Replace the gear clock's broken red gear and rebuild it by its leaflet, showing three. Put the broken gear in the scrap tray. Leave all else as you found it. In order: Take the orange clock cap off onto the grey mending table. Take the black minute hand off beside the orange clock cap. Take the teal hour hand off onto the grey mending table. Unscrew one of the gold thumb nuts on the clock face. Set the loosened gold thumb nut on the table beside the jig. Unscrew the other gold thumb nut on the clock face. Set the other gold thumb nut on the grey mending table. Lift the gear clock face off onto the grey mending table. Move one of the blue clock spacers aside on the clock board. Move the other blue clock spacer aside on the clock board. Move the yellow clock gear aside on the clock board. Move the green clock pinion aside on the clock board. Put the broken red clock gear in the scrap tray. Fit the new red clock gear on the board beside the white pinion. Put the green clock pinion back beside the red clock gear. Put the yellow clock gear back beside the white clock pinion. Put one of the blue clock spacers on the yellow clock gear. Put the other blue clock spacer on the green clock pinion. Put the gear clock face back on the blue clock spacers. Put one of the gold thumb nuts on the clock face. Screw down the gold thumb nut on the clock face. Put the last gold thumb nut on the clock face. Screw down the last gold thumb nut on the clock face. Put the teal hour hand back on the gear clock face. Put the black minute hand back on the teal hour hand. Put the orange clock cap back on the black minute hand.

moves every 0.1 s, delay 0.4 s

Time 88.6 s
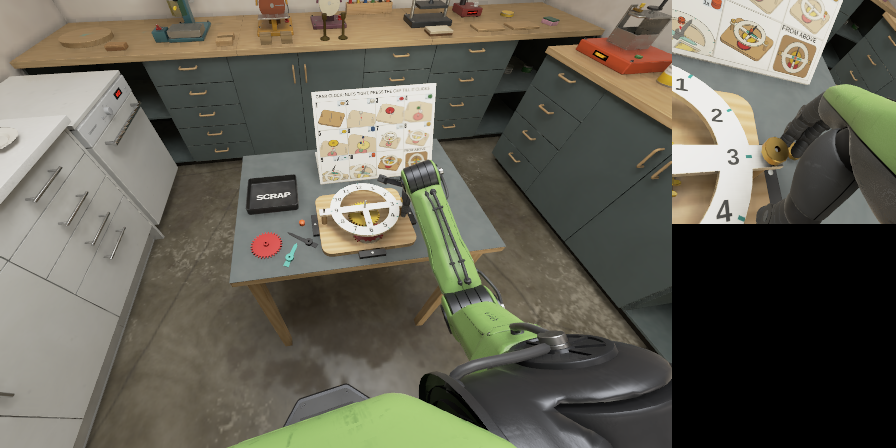C553 R554646381500600500543500590060t515510625i521587625m504583625r487584621e563622291

R478500504500492500500i500497500m502490499
R487500508i500502500m501492499r502494500
R499500512500500500500m500498500r502491500
R514499509500505500500i500503500m500501500r501494500
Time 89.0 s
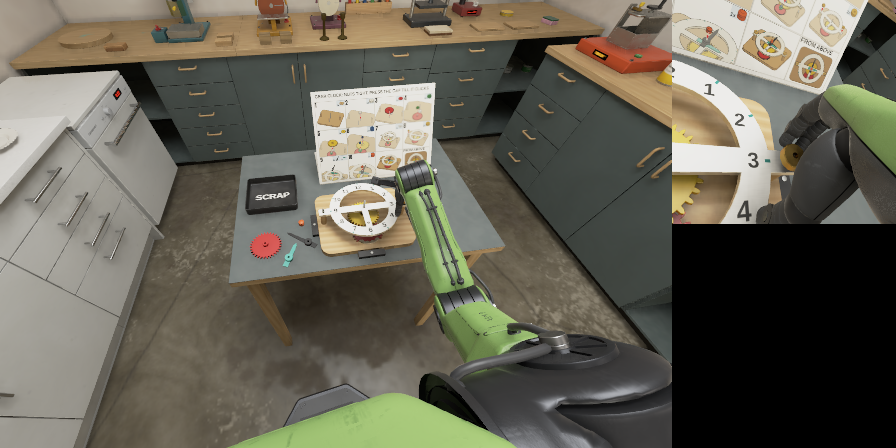C553 R547646382500600500534500594062t515510625i521583625m503591626r487584621e558622292

R525500500500509500500r500499500
R529500492500512500500m500502500r499501500
R526500487500511500500r499502500
R513499485500507500500
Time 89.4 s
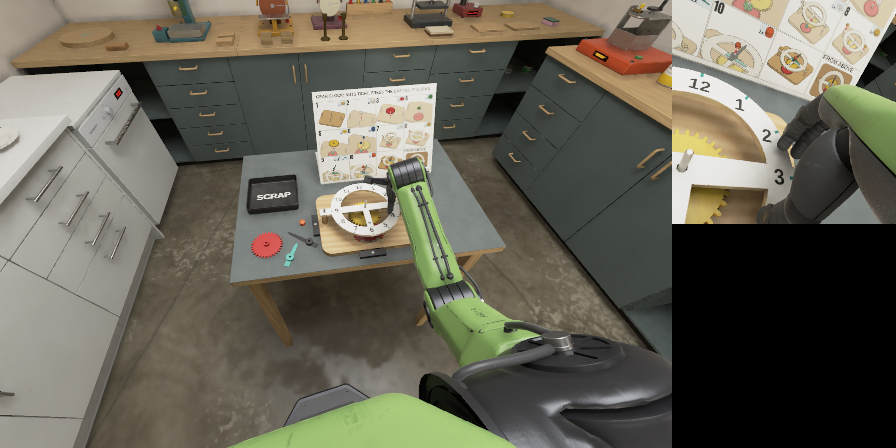C553 R543646386500600500528500596056t515510625i521582625m505581625r488584621e555622295

R500500485500501500500r500501500
R489500493500496500500
R484500501500493500500i500496500
R480500505500492500500i500491500
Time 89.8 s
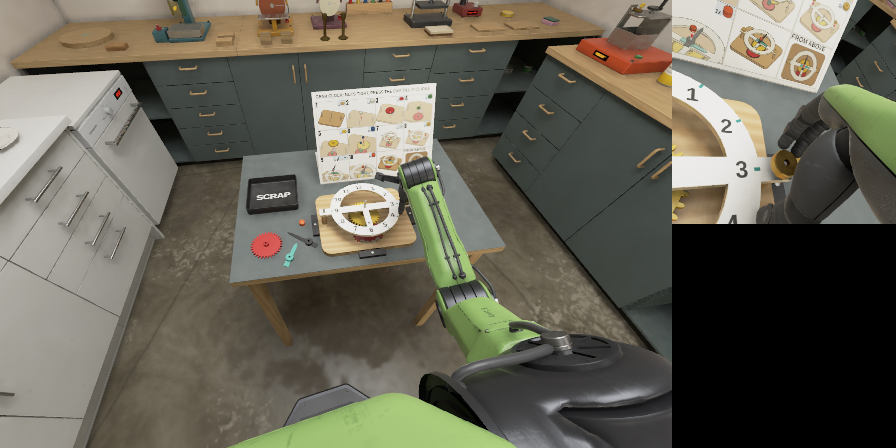C553 R553647384500600500541500591058t515510625i521583625m504583625r487583621e561621293

R479500505499492500500i500489500m500498500
R477500504499492500500i499491500m501493500
R479500504500492500500i500498501m500490500
R488501508i500502500m500492499r501493500
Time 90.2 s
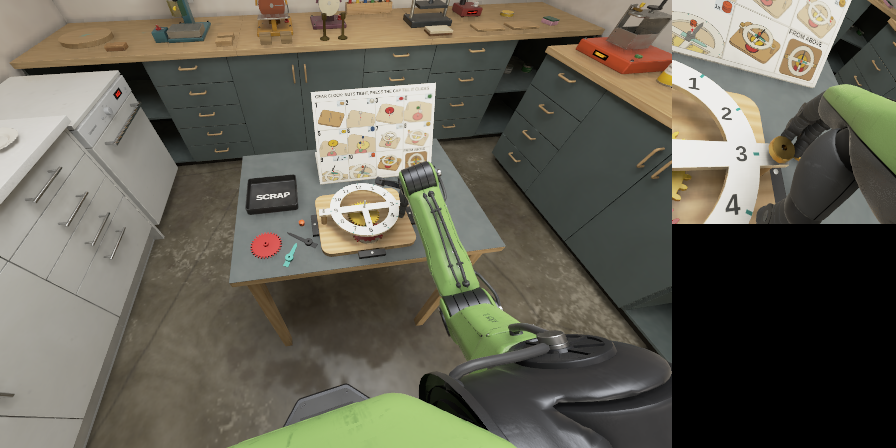C553 R551646381500600501539500592063t515510625i521591625m504585625r487583621e561622291

R499500512500500500500i500503500m500499500r501491500
R514499508500505500500m500502500
R524500500500509500500r500499500
R529501492500512500500i500501500r500502500
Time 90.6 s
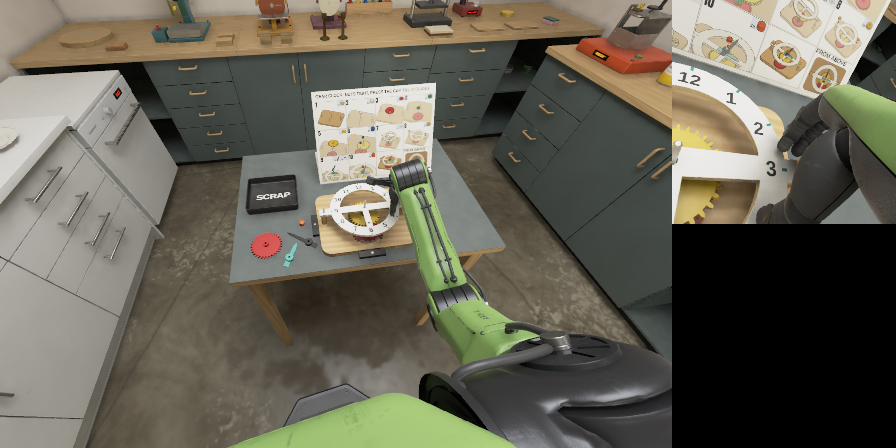C553 R543646384500600500529500596056t515510625i521579625m504583626r487590621e556622293

R527500489500512500500
R517499492
hold
R500500500500500500500
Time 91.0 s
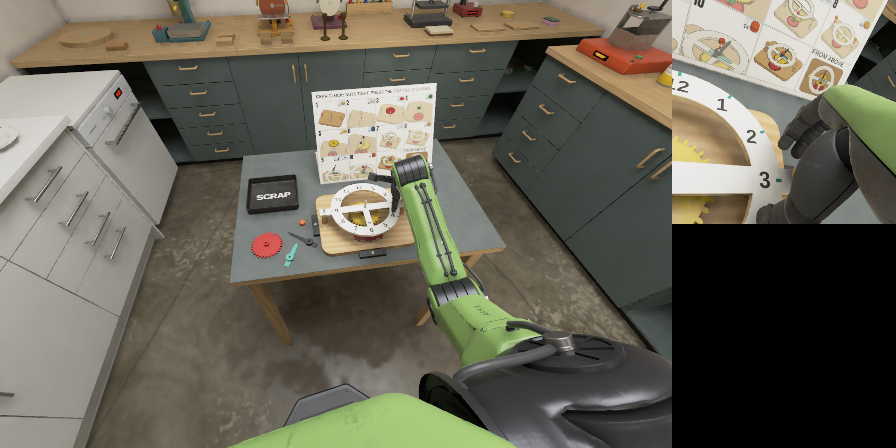C553 R548647386500600500534500594057t515510625i521582625m504583625r488581621e558621295

hold
hold
R499500502
R497500505500498500500
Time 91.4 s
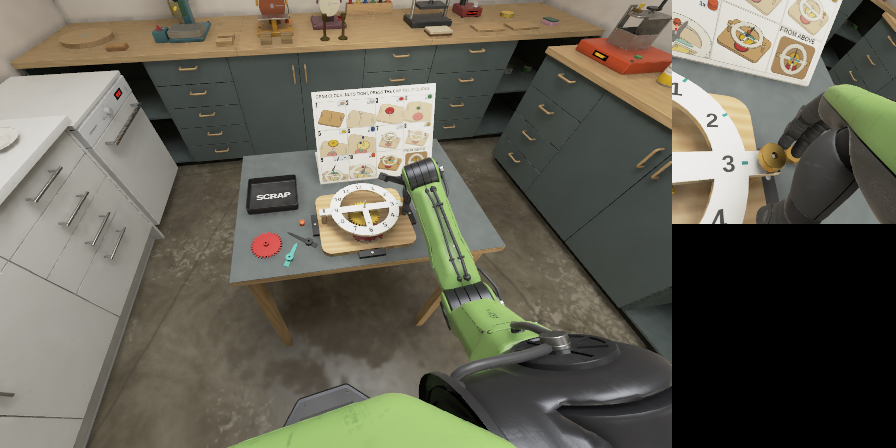C553 R555646384500600500544500590058t515510625i521583625m504583625r488583621e563621293

R495500508500497500500
R494500509500497500500t500504500i500496500m500496500r500496500
R495499507500498500500t500505500i500495500m500495500r500495500
R497497505i500495500m500495500r500495500
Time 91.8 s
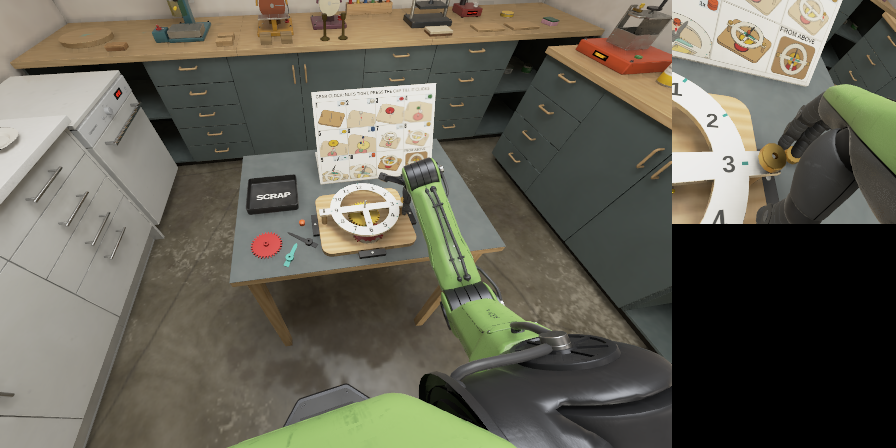C553 R555647384500600500544500590058t515510625i521583625m504583625r488583621e562621293

R499497503t500504500i500495500m500495500r500495500
Rt500504500i500495500m500495500r500495500
Rt500504500i500495500m500495500r500495500
Rt500504500i500495500m500495500r500495500
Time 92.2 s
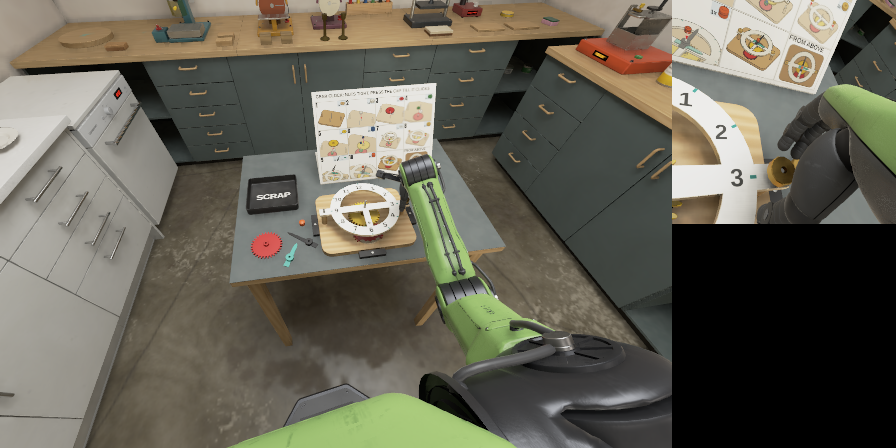C553 R553646387500600500540500592052t515513625i521580625m504580625r488580621e560620295

Rt500504500i500495500m500495500r500495500
Rt500505500i500495500m500495500r500495500
Rt500505500i500495500m500495500r500495500
Rt500505500i500495500m500495500r500495500
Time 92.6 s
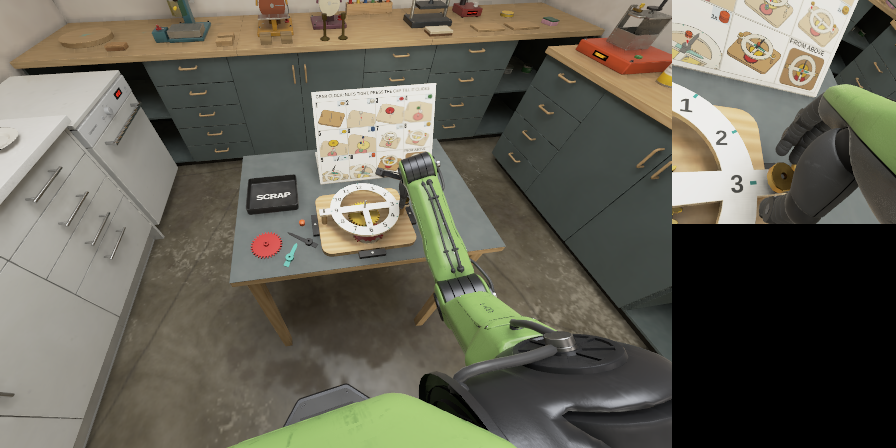C553 R552646388500600500540500592042t515518625i521574625m504574625r488575621e560619296

Rt500505500i500495500m500495500r500495500
Rt500505500i500495500m500495500r500495500
Rt500506500i500495500m500499500r500495500
R499500499t500502499i500499499m500499499r500494500
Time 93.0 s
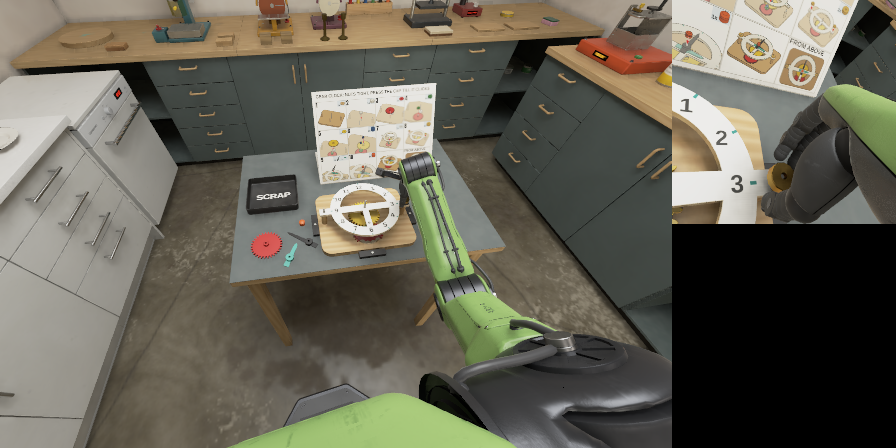C553 R552646388500600500540500592030t515523625i521568625m504568625r488568621e560619296

Rt501507498i500497499m500497499
Rt501511497i500494498m500495498
Rt501510497
Ri499493498m500495498
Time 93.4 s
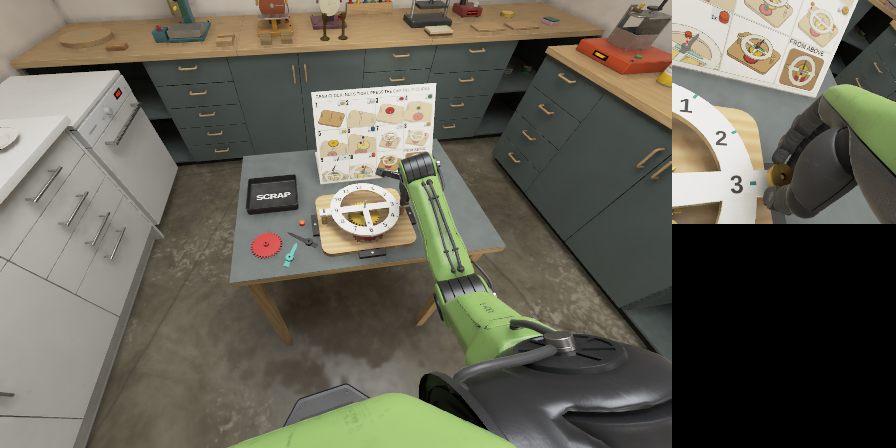C553 R552646388500600500540500592022t515527625i521563626m504564626r488562622e560619296

Rt500509498
hold
Ri500493498
R500498500
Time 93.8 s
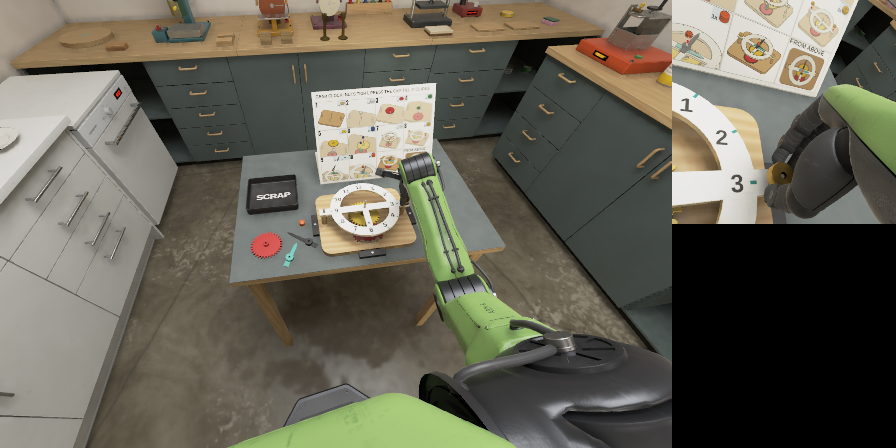C553 R552646388500600500540500592020t515529624i521563625m504564626r488558621e560619296

R500497500
R500497500
hold
hold
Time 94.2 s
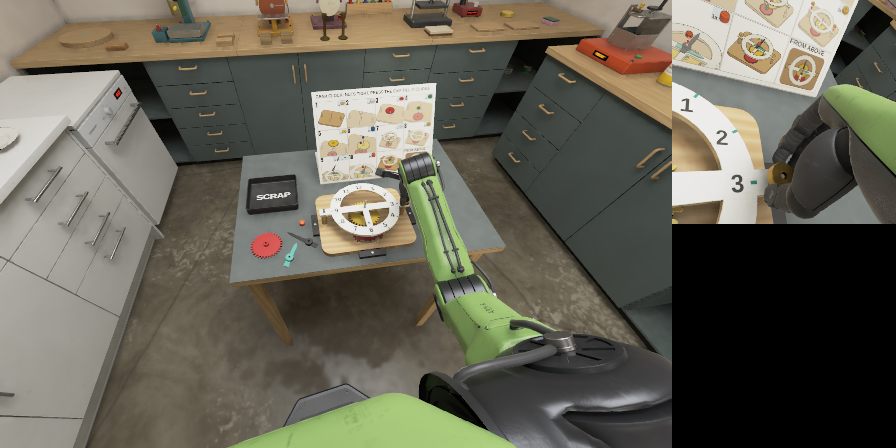C553 R552646388500600500540500592020t515529624i521563625m503564625r488558621e560619296

hold
R499495500
R500491500500501500500
R503486499500502500500
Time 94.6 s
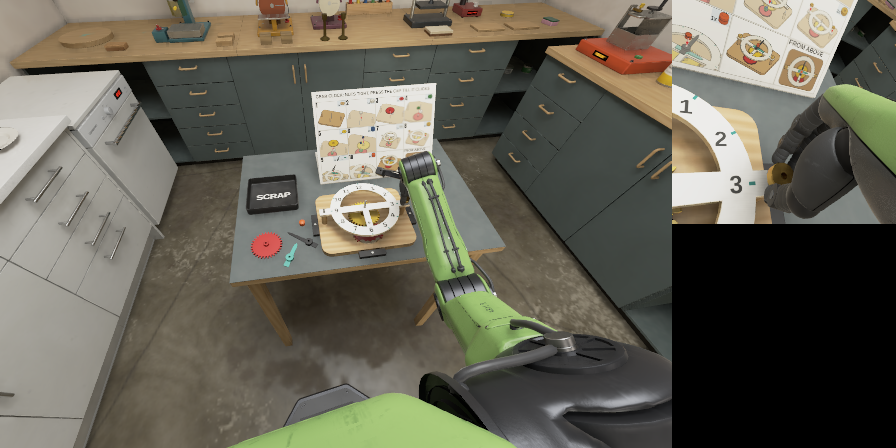C553 R552645388500600500540500592020t515529624i521563625m503564625r488558621e560619296

R508485499500504500500
R519493498500508500500
R531505497500513500500
R540513496500516500500
R544515496500517500500
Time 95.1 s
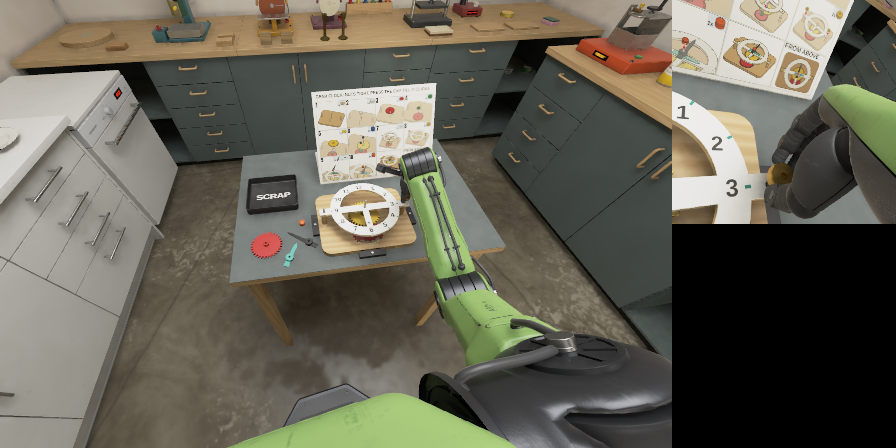C553 R553642388500600500541500591020t515529624i521563625m504564625r488558621e560618297

R545515496500517500500
R545515496500517499500
R546516495500517499500
R547516495500517499500
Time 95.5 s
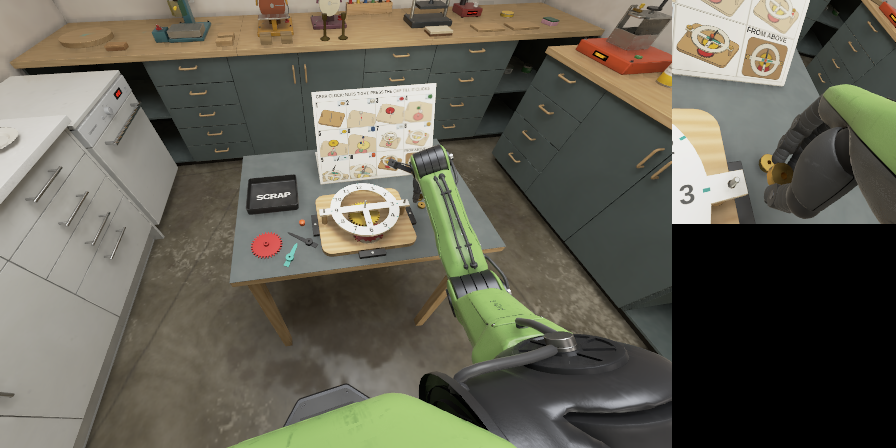C553 R564642387500600500555500583020t515529624i521563625m504564625r488558621e566617297

R547516495500517499500
R547515495501516499500t500512497i499492498
R545515495501515499500t500513496m501495498
R543515495500513499500t500514496i499491497m501494498
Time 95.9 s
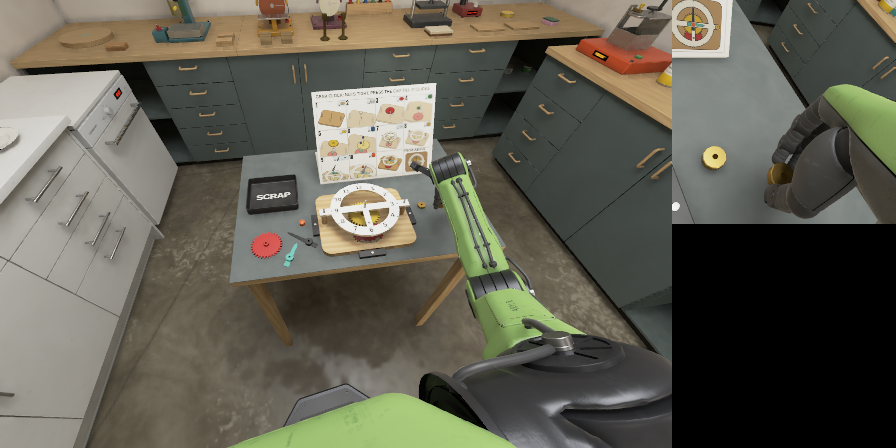C553 R582649385500600500574500567020t515529624i521563625m504564625r488558621e574614296

R537515496500509499500t501514496
R528515497500505499500
R515514497500501500500
R506512498500499500500
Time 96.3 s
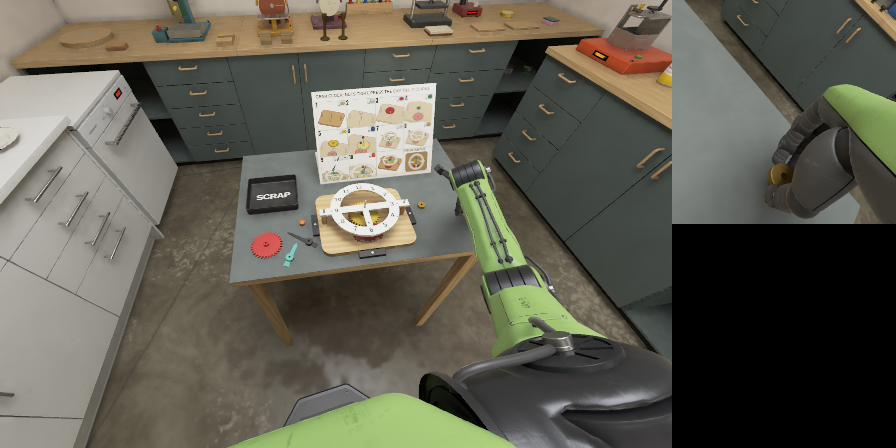C553 R601656384500600500587500549020t515529624i521563625m504564625r488558621e579610296

R501507499t501511497i500493498m500495498
Rt501509498i500494499
Rt501510498
Rm501496499
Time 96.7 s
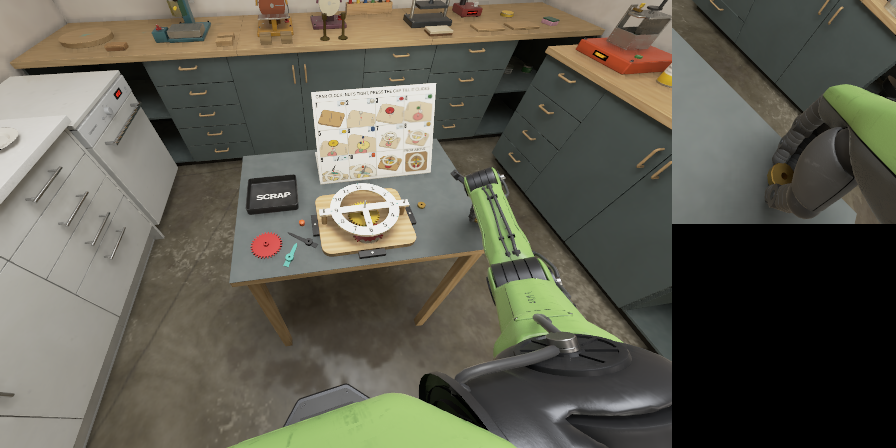C553 R613663383500600500591500541019t515529624i521562625m504564625r488558621e581607298

Rt500507498i500495498m500497499
Rt500503500i500499500m500499500
Rt500499500i500501500m500501500r500501500
Rt500498500i500502500m500502500r500503500
Rt500497500i500503500m500503500r500504500
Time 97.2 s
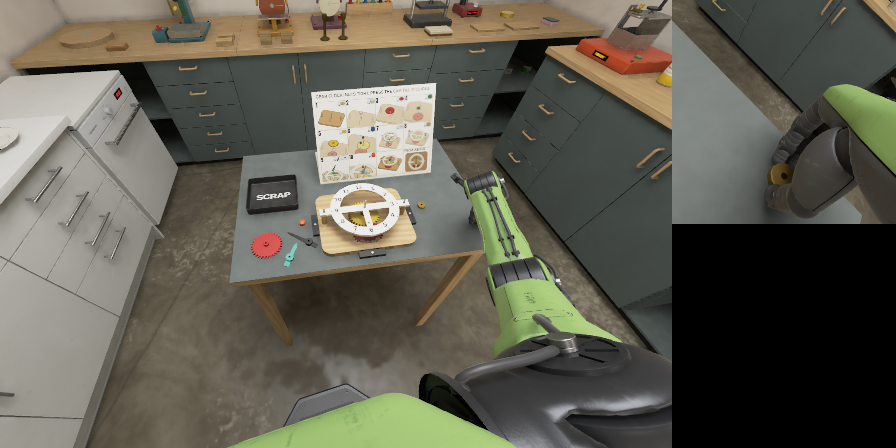C553 R614664383500600500591500542020t515528624i521563625m504564625r488558621e581607298

Rt500496500i500504500m500504500r500505500
Rt500488500i500514500m500511500r500512500
Rt500487499i499515499r500513500
Ri499514499r500512500
Rt500499500i500506500
R500499500i500498501
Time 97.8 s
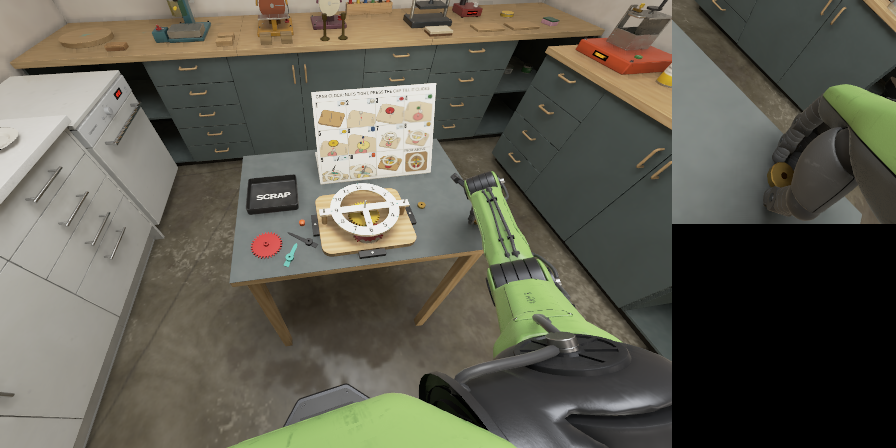C553 R614664382500600500591500542026t515526625i521566626m504567626r488562621e581608298

R500496500t500503501
R500492500500502500500i500495500
R500488500500503500500
R500486500500503500500
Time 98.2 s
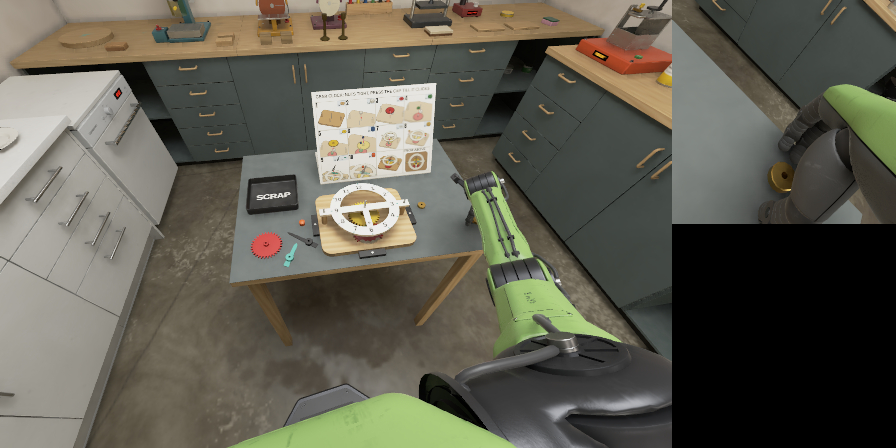C553 R614664382500600500591500542050t515514624i521581625m504576625r488576622e581608298

R500487500500503500500
R500489500500503500500
hold
R499497500
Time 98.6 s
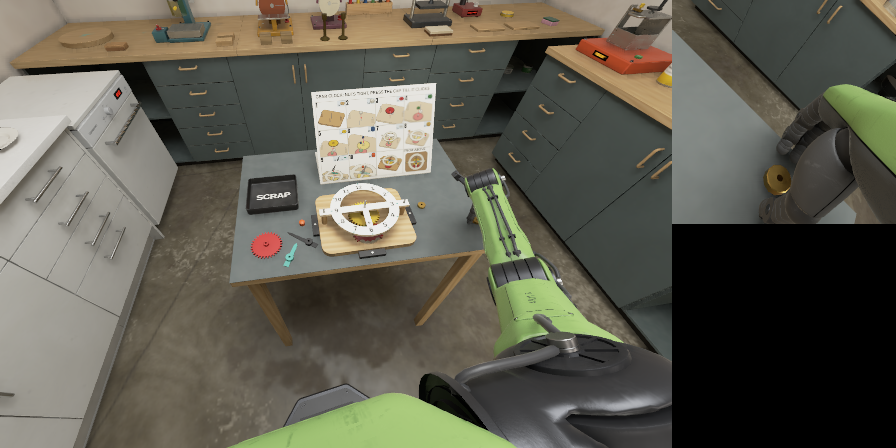C553 R614662382500600500592500540045t515517625i521577626m504577625r488577622e581607298

hold
hold
hold
Rt500497500i500505501m500502500r500499500
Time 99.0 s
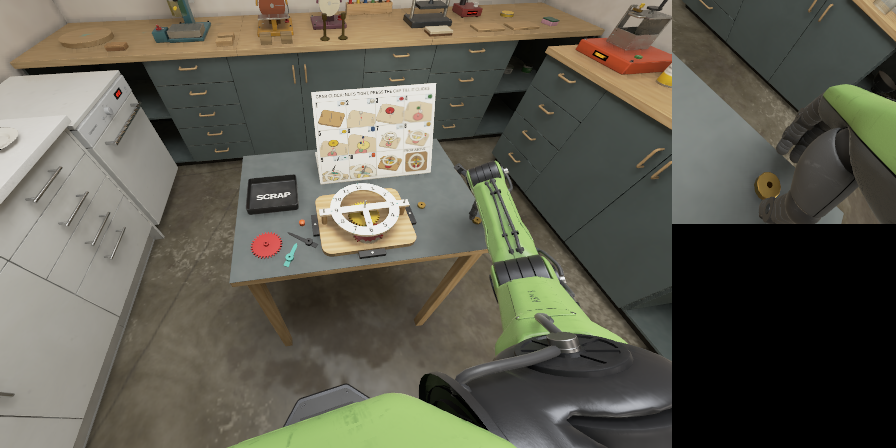C553 R614657382500600500593500537045t515517625i521576625m504577625r488577622e582606299

Rt500489501i501514502m501509501r500488496
Rt500479500i502523500m501519501r501468475
R500500500t501475498i503522498m502525500r502465456
Ri502516497m502521499r501479456
Rt500490498r501494473
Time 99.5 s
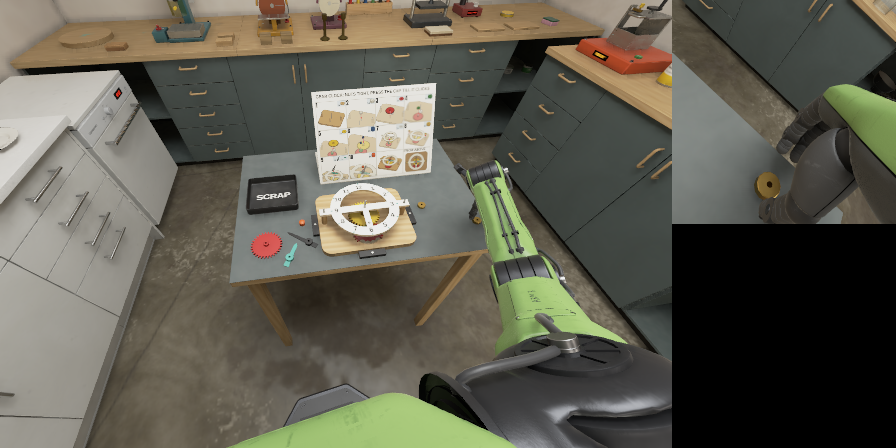C553 R613657382500600500593500537048t515515625i521579626m504578626r488576621e582606299

Rr501501488
Rr500500494
R499500500t500508501i500496501m500496499r500500496
R494498499500499500500t500516501i500488501m500488499
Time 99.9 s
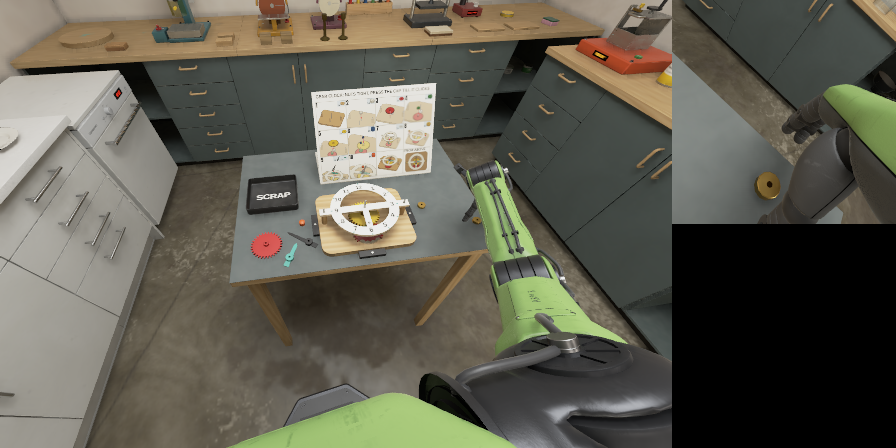C553 R614657382500600500593500537096t515490624i524605625m506604626r489540575e582606299

R487496499500497500500t500514501i500487501m500488500
R477493499500495500500t500512500i500488500m500487500
R469491499500493500500t500513500i500489500m500487500
R460488500500489500500t500514500i500488500m500488500
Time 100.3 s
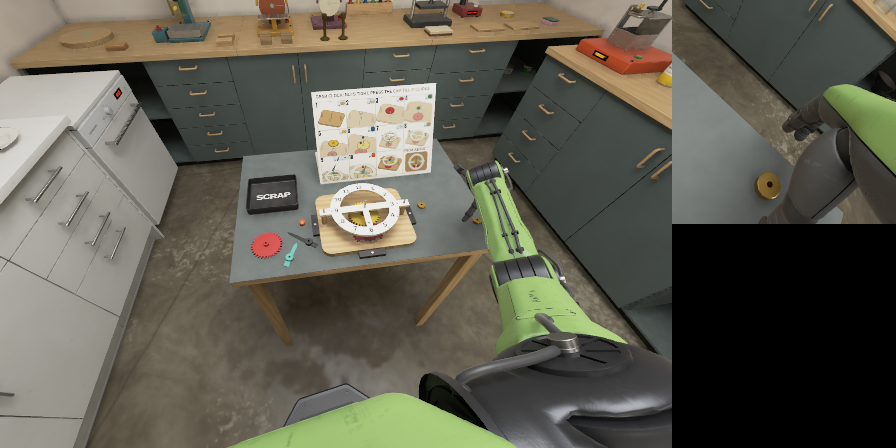C553 R613657382500600500593500537096t515492624i524603625m506604625r490540567e582606299

R454486500500486500500t500512500i500488500m500488500
R451486500500484500500t500504500i500490500m500490500
R451486500500483500500t500502500i500495500m500495500
R451486501499482501500t500499500i500499500m500500501
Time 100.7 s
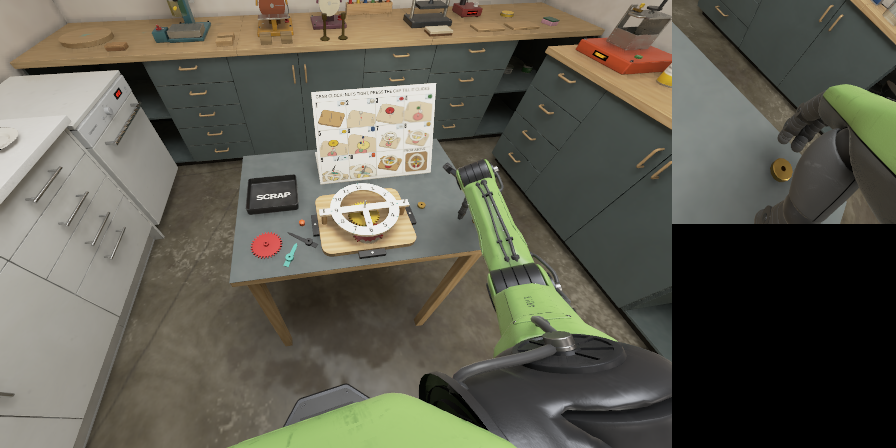C553 R603654382501600500590499544062t515510624i524587625m506587625r490540566e581609296

R452486501499482501500t500505500i500498500m500499500r500500499
R453486501500482501500t500502500m500498500
R454487501500482500500t500504499i500497499m500497499
R454487500500482500500t500499500i500499500m500499500
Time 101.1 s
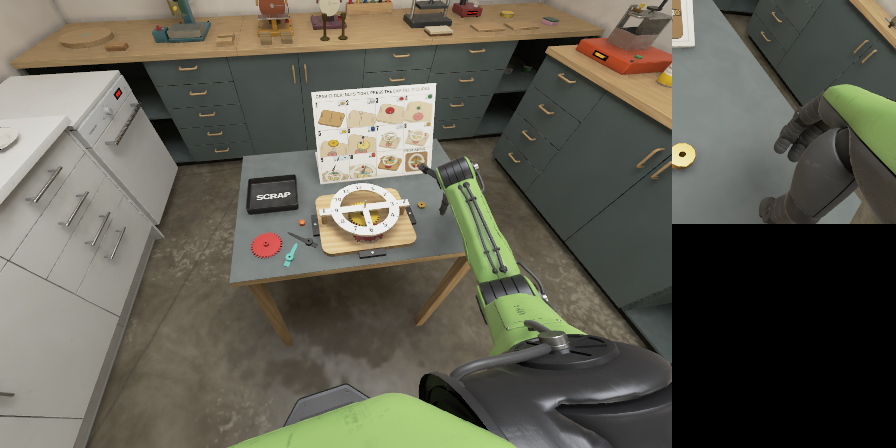C553 R584648382501600501577499564044t515517624i524576626m506576625r490540566e577614293

R454487500500483501500t500499500i500501500r500500501
R454490501500483501500
R455493501499482500500
R456495500499482500500
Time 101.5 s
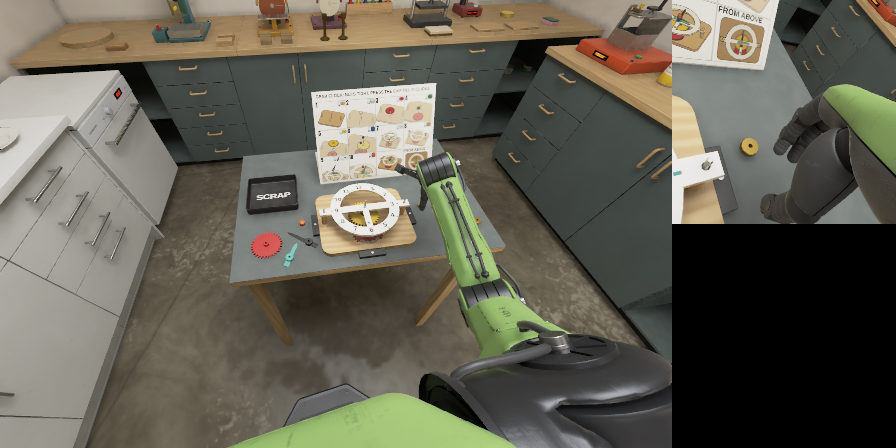C553 R565642382501600500558499581038t515521624i524573625m506575625r490540566e570618293

R455495499500482500500
R454495499500482501500
R454495500500482500500
R454496500500483500500
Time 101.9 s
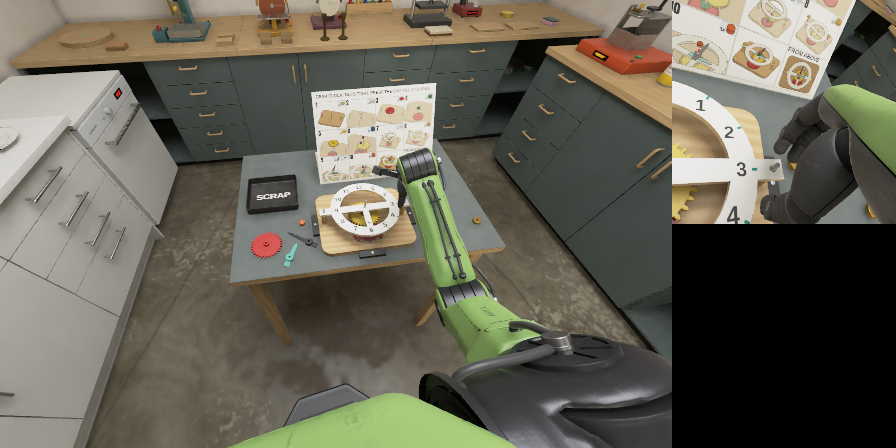C553 R547638382500600500536500593041t515519624i524575625m506575625r490540566e560620294

R457500500500484501500
R470512500500489501500
R484523500500494500500
R494525499500497500500
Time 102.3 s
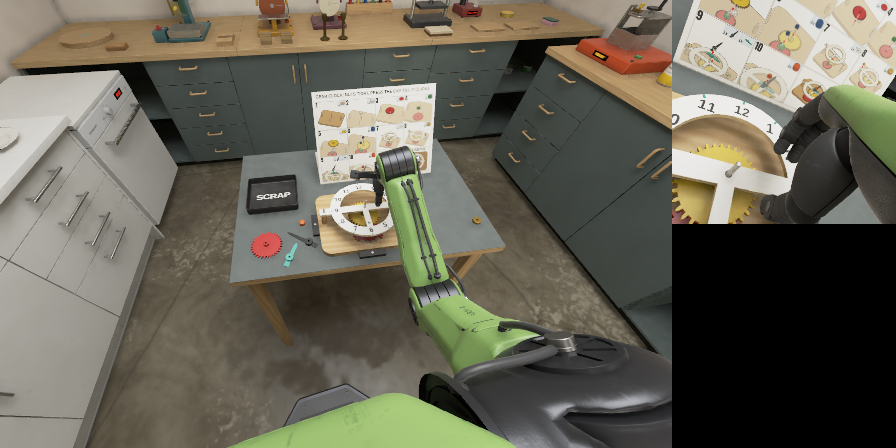C553 R529636382501600500511500599041t515519624i524575625m506575625r490540566e548622295

R498519499
R500510500
hold
hold
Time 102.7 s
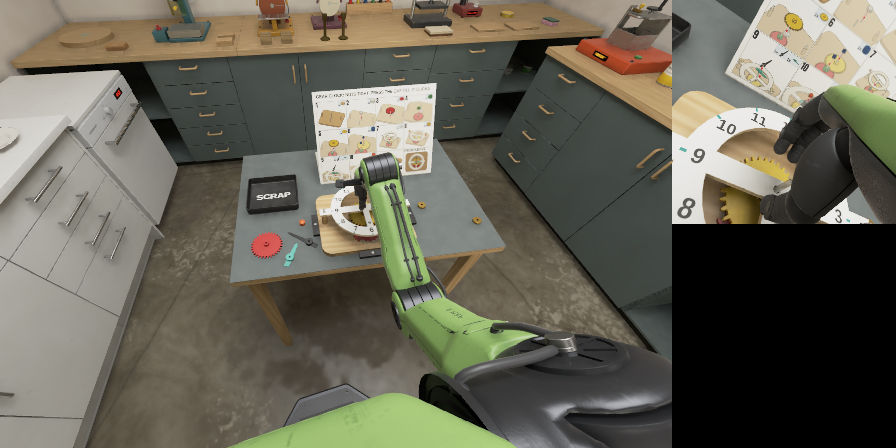C553 R518642382500600500496500600041t515519624i524575625m506575625r490540566e540623294

hold
R500505500
R501510500t500504500i500496500m500496500
R501512500t500505500i500495500m500495500
R500510501i500495500m500495500
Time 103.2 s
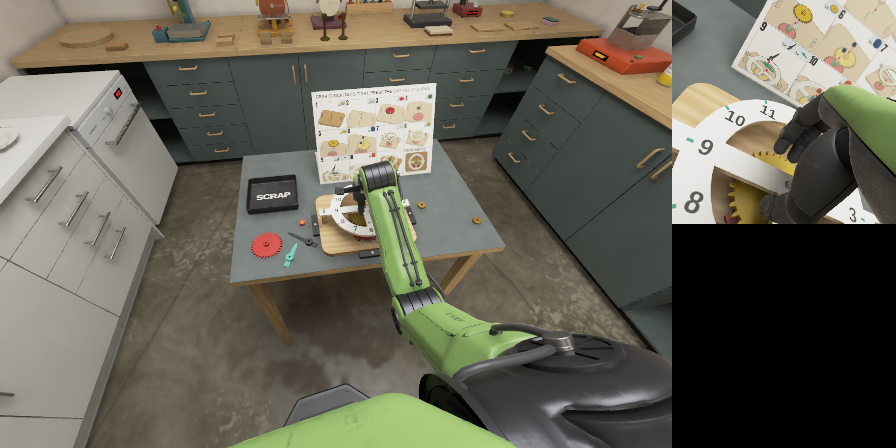C553 R518646382500600500496500600041t515519624i524575625m506575625r490540566e540625292

R500506500t500504500i500495500m500495500
Rt500504500i500495500m500495500
R500500500i500495500m500495500
Rt500504500i500495500m500501500
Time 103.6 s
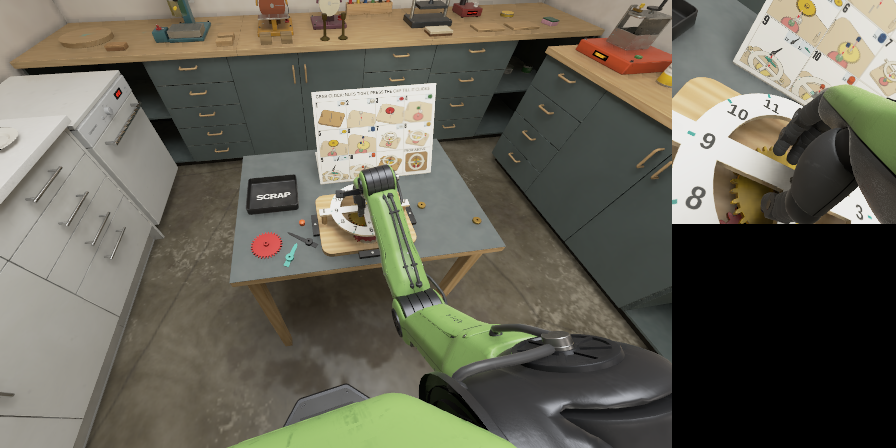C553 R518649382500600500496500600035t515522624i524572625m506572625r490540566e540625291

Rt500504500i500495500
Rt500504500i500500499
Rt500500499i500498500m500499500
Rt501510497i499493498m500493498r500500498
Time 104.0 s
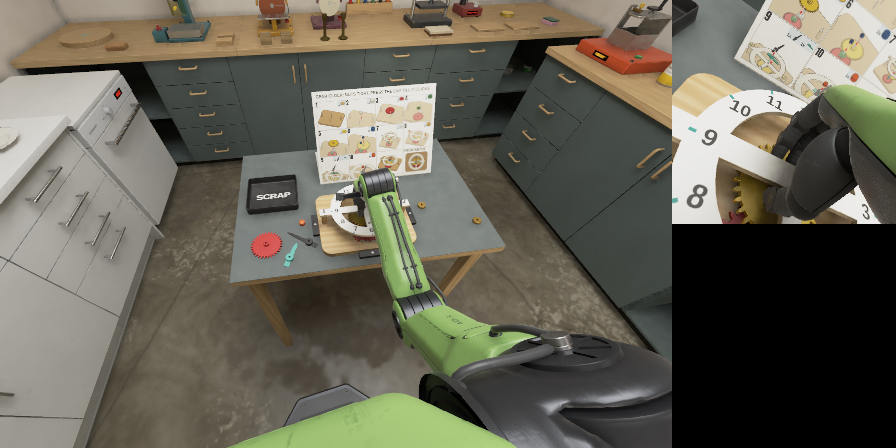C553 R518650382500600500496500600025t515527624i524566625m506567626r490540566e540626291

Rt502519493i498487496m500488496r500500497
Rt503526490i497483494m499486494
Rr500500497
Ri498485495m499488495r500500497
hold
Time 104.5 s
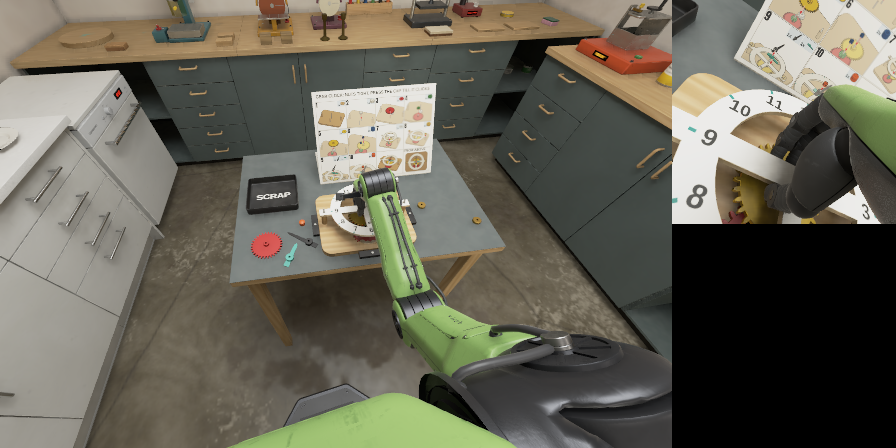C553 R518650382500600500496500600022t515530624i524565626m506568626r490540566e540626291

Rr500500497
hold
Rr500501497
hold
hold
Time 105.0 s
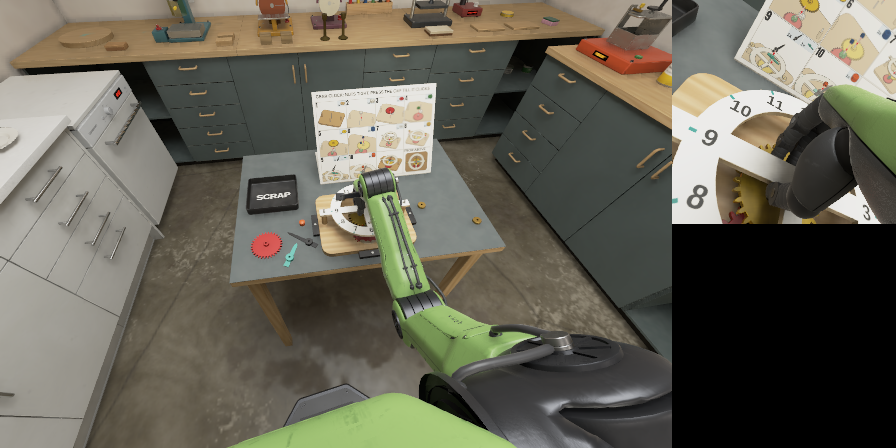C553 R518651382500600500496500600019t515531623i524564625m506566625r490540561e540626291

Rr500501498
hold
R499499499500500500500
Rr500502499
hold
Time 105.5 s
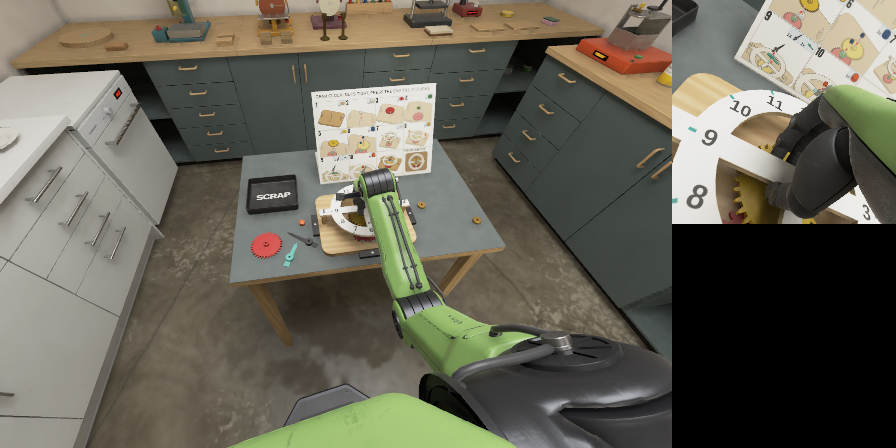C553 R518651382500600500496500600019t515531623i524564625m506566625r490541557e540626291

hold
R500497499
R500494499500499499500
R499492500500498499500
R499491499500498499500
R500490499500499499500
R500488499
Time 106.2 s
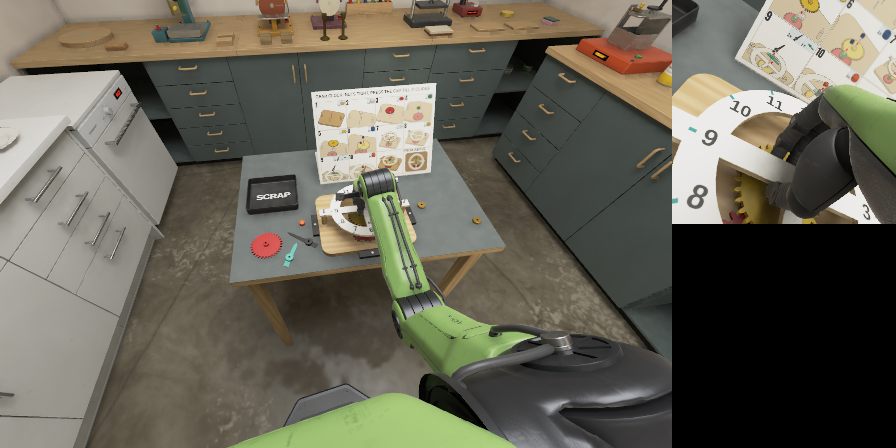C553 R518650382500600500496500600019t515531623i524564625m506566625r490544555e540626291

R499485499
R500484499
R500483500
R500483500500501500500
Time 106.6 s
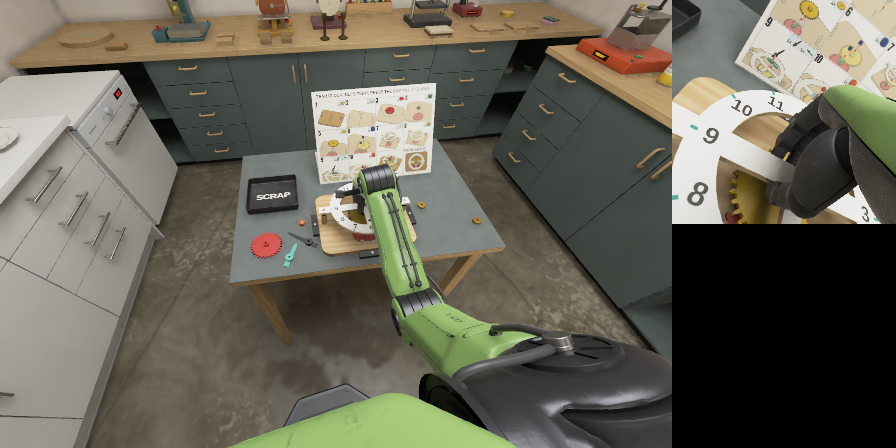C553 R518648382501600500494500600019t515531623i524564625m506566625r490544555e540625292

hold
R500496500
hold
hold
